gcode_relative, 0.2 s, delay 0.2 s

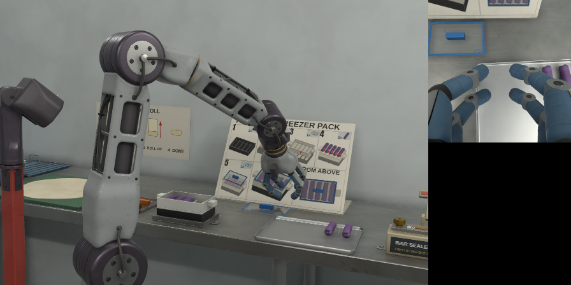R 798 -247 109, 60 -7 -80, -3 -100 7, 26, tips 18 -21 147, 18 21 147, -18 21 146, -18 -20 146. Base. Camera -554 -595 432, 91 38 -14, 39 -92 3

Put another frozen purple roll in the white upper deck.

G91 G1 X6.3 Y-40.5 Z-12.8 A-0.7 B-0.1 C0.0 S26.0
